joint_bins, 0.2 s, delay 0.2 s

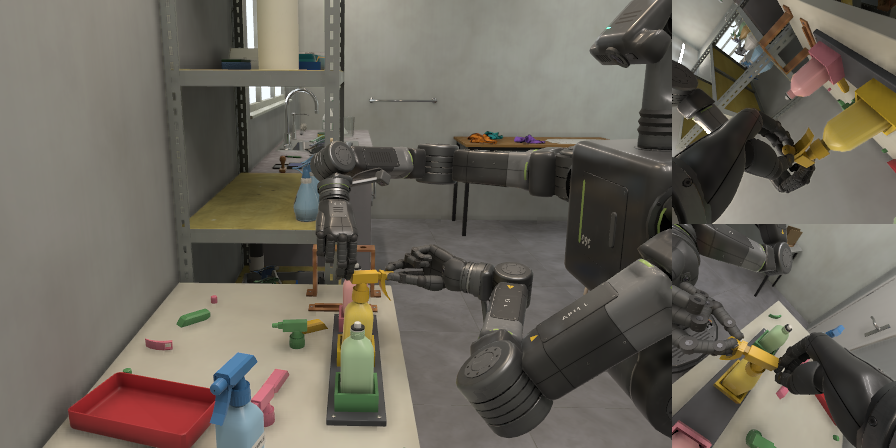R joints 88 44 -81 86 117 -74 -61, 486 -154 195, 4 0 -100, -15 99 0, 0, tips 16 44 124, 23 54 125, 6 51 125, -10 41 61, -22 40 55. L joints 52 -1 -97 110 -41 -82 -10, 390 -165 187, 99 15 4, -15 99 0, 6, tips 15 -36 124, 24 -59 126, 5 -54 125, -10 -41 57, -22 -41 51. Torso joints 297. Base. Camera 481 855 564, 2 -97 -26, -100 -2 0

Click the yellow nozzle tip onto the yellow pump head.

128 125 129 123 128 128 127 1 128 128 128 128 128 128 128 128 128 128 128 128 128 128 128 126 126 126 130 127 126 126 0 128 128 128 128 130 127 129 127 129 128 128 128 128 128 128 128 128 128 128
